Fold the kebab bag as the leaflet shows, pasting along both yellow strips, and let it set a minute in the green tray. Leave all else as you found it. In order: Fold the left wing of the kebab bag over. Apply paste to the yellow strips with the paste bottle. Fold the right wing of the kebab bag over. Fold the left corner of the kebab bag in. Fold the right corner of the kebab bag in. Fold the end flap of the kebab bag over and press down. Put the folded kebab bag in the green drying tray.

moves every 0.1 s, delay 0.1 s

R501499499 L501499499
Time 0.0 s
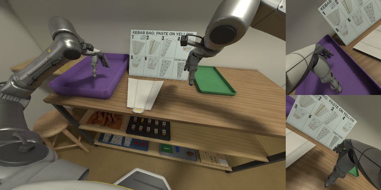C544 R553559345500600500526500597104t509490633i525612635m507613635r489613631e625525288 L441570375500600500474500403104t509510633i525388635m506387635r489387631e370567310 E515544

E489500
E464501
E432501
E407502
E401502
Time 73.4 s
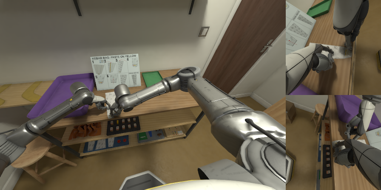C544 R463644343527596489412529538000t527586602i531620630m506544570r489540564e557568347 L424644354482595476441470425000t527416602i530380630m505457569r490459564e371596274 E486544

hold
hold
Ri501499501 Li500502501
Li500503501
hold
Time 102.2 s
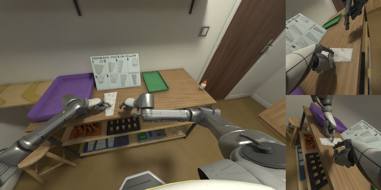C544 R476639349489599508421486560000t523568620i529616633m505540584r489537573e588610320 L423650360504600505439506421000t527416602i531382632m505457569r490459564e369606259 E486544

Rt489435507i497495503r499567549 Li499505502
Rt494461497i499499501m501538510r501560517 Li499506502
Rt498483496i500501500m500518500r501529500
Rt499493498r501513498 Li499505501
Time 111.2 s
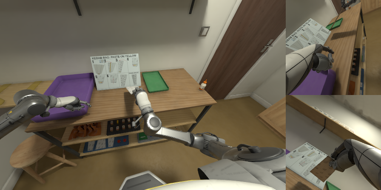C544 R494605363469543585485410540000t517544633i524560635m506557635r489554631e598629291 L398626341503600503439504421000t527416602i531381631m505457569r490459564e351584238 E486544

R559499545t497510497e549466501
R559500549499501500500t497510496e542467501
R556499552t497510496e533469503
R550499553t496510496e523474506
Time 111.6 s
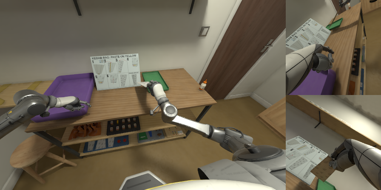C544 R520605385469545584485411542000t517544633i524560635m506557635r489554631e616615291 L398626341502600503439504421000t527416602i531381631m505457569r490459564e351584238 E486544

R543499553t496509497
R532500555t496509497
R521502558t496509497e487494524
R510504561t496510496
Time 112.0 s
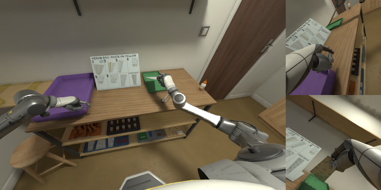C544 R534605406469545584485411542000t517543633i524559635m506557635r489554631e617610297 L398626341502600503439503421000t527416602i531381631m505457569r490459564e351584238 E486544

R502507562499500499500t496510496
R498508556t496510496
R496506544t496510497
R496504527t496510497
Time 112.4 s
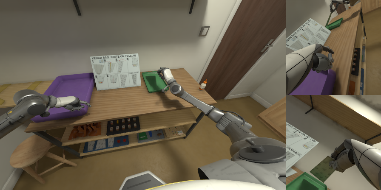C544 R535608430469545584485411543000t517543633i524559635m506557635r489554631e607607310 L398626340502600502439503421000t527416602i531381631m505457569r490459564e351584238 E486544

R497501511t496510497
Rt496510496
Rt496510496
Rt496510496
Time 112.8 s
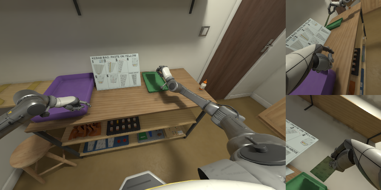C544 R535609435470546584485411543000t517543633i524559635m506557635r489554631e606605313 L398626340502600503439503421000t527416602i531381631m505457569r490459564e351584238 E486544

Rt496510497
Rt496510497
R498499498t496510497
Rt496510496
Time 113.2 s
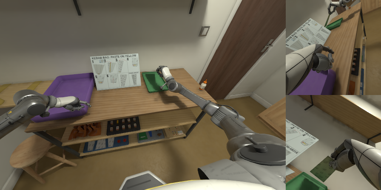C544 R534609435470546584484411543000t517543634i524559635m506557635r489554631e605606313 L398626340502600502439503421000t527416602i531381631m505457569r490459564e351584238 E486544

Rt496510496
Rt496510496
Rt496510497
R500500499t496510497
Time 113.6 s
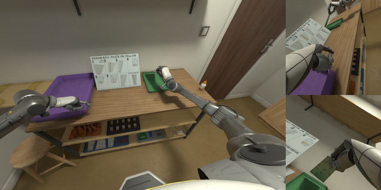C544 R534609435470546584484411543000t517543634i524559635m506557635r489554631e605606313 L398626340502600502439503421000t527416602i531381631m505457569r490459564e351584238 E486544

R500515500498501499500t496510496
R501531502495501498500t496510496
R502536497490501497500t496510496e494509497
R503530491486500495500t496509497i499493498m500497499e496514490
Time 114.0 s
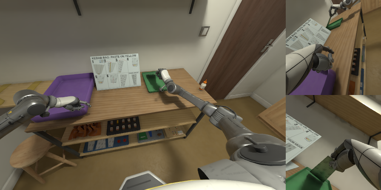C544 R534619435472552581483415549000t517543633i524559635m506557635r489554631e604608313 L398626340502600502439503421000t527416602i531381631m505457569r490459564e351584238 E486544

R502527486483500494500t498504499i500497499m500499500r500499500e504503494
R501527488483500494500t500501500i500501500m500500499r500501500e512480508
R502526492485500494500t500501500m500501500e513470515
R503522495488501495500t500501499i500502500r500501500e508476513
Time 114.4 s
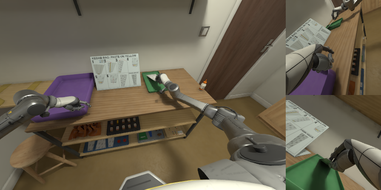C544 R535633430477572565476431568006t516538635i525560635m507560635r489555631e608603313 L398626341502600503439503421000t527416602i531381631m505457569r490459564e351584238 E486544

R502516497491501497500m499500500r500501500e503482511
R500513498493500497500t501503498i500502500m500500499r500502500e500485511
R500511499493500497500t500501498i500506500m500505499r500506500e499484512
R499512500492500497500t500496498i500511500m500510499r500511500e497484513
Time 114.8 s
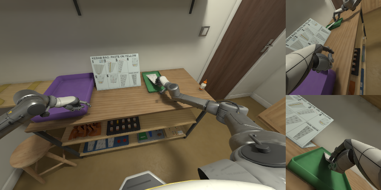C544 R535638429479579558474438574012t516535634i525563635m507564635r489558631e609597317 L398626341502600503439503421000t527416602i531381631m505457569r490459564e351584238 E486544

R499509501491500497500t499491498i500515499m500512499r500515500
R500508501491500497500t498490500i500508500m500510500r500512500
R500505500490500496500t499495501i500502500m500503501r500508500
R500502499487500495500i500498501r500503500
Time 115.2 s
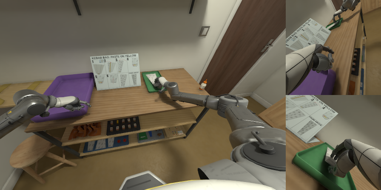C544 R535643429484587546471451582032t515527634i525575635m506575635r489574631e608589322 L398626340502600502439503421000t527416602i531381631m505457569r490459564e351584238 E486544

R499500497485500494500t500501501
R500500496484500494500m500499500
R501500495485500495500
R502499495489500496500
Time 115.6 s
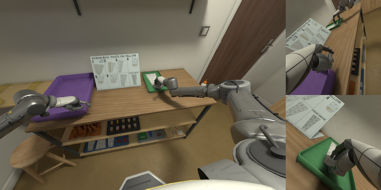C544 R535644428489595529468469590030t515528634i525574636m506574635r489574631e605571331 L398626340502600502439503421000t527416602i531381631m505457569r490459564e351584238 E486544

R502496493493500497500
R502491492
R502485492
R502481492
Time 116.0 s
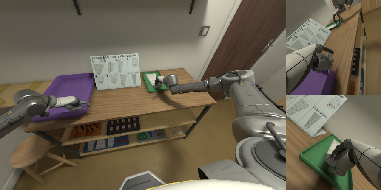C544 R536641425492597523467476591030t515528634i525574636m506574635r489574631e606563332 L398626340502600502439503421000t527416602i531381631m505457569r490459564e351584238 E486544

R502474490502500501500t499496500i500504500m500504500r500504500e510483495
R503466486505500502500t499493500i500507500m500507500r500508500e517484490
R503457484510500503500t498490500i500510500m500510500r500510500e522490486
R504453482513500504500t499492500i500508500m500508500r500508500e525495482
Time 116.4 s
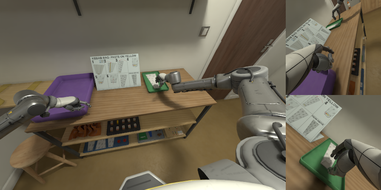C544 R537628420490595530468468589044t514521634i525581636m506581635r489582631e613557327 L398626340502600502439503421000t527416602i531381631m505457569r490459564e351584238 E486544

R504455484513500505500
R503463487510500505500
R502478491506500503500
hold
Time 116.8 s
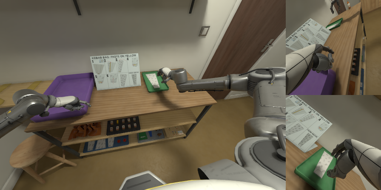C544 R538612416485589544471454584053t513516634i525585636m506586635r489586631e621556321 L398626341502600503439503421000t527416602i531381631m505457569r490459564e351584238 E486544

hold
hold
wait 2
R501499499
R501499499501500500500
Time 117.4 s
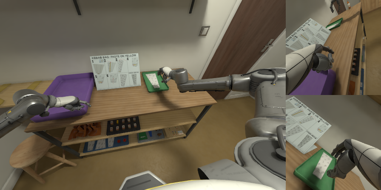C544 R538612416485589544471454584053t513516634i525585636m506586635r489586631e621556321 L398626340502600503439503421000t527416602i531381631m505457569r490459564e351584238 E486544

hold
hold
hold
hold
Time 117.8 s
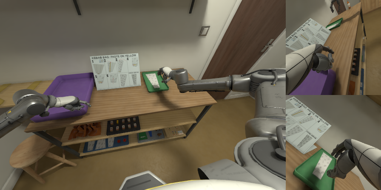C544 R538612416485588544471453583053t513516634i525585636m506586635r489586631e622556320 L398626340502600502439503421000t527416602i531381631m505457569r490459564e351584238 E486544

hold
hold
hold
hold
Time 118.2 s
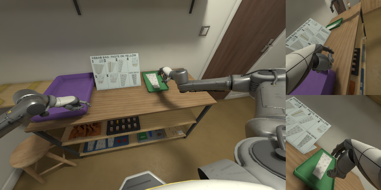C544 R538612416485588544471453583053t513516634i525585636m506586635r489586631e622556320 L398626340502600502439503421000t527416602i531381631m505457569r490459564e351584238 E486544

hold
hold
hold
hold
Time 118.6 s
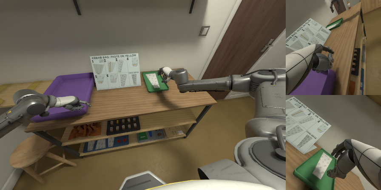C544 R538612416485588544471453583053t513516634i525585636m506586635r489586631e621556320 L398626340502600502439503421000t527416602i531381631m505457569r490459564e351584238 E486544

hold
hold
hold
hold
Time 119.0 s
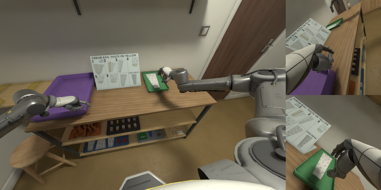C544 R538612416485588544471453583053t513516634i525585636m506586635r489586631e621556320 L398626340502600502439503421000t527416602i531381631m505457569r490459564e351584238 E486544

hold
hold
hold
hold
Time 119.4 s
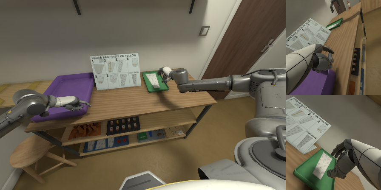C544 R538612416485588544471453583053t513516634i525585636m506586635r489586631e621556320 L398626340502600502439503421000t527416602i531381631m505457569r490459564e351584238 E486544

hold
hold
hold
hold
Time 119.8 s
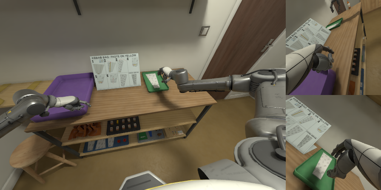C544 R538612416485588544471453583053t513516634i525585636m506586635r489586631e622556320 L398626340502600502439503421000t527416602i531381631m505457569r490459564e351584238 E486544

hold
hold
hold
hold
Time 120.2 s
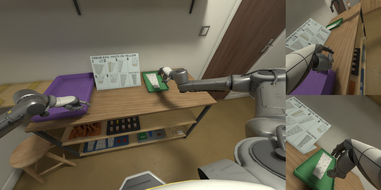C544 R538612416485588544471453583053t513516634i525585636m506586635r489586631e622556320 L398626340502600502439503421000t527416602i531381631m505457569r490459564e351584238 E486544

hold
hold
hold
hold
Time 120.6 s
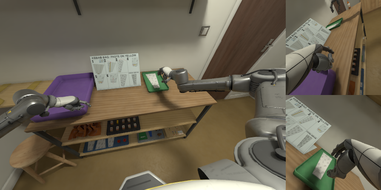C544 R538612416485588544471453583053t513516634i525585636m506586635r489586631e622556320 L398626340502600502439503421000t527416602i531381631m505457569r490459564e351584238 E486544

hold
hold
hold
hold
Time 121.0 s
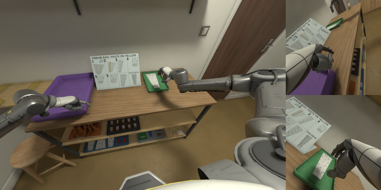C544 R538612416485588544471453583053t513516634i525585636m506586635r489586631e621556320 L398626340502600502439503421000t527416602i531381631m505457569r490459564e351584238 E486544

hold
hold
hold
hold
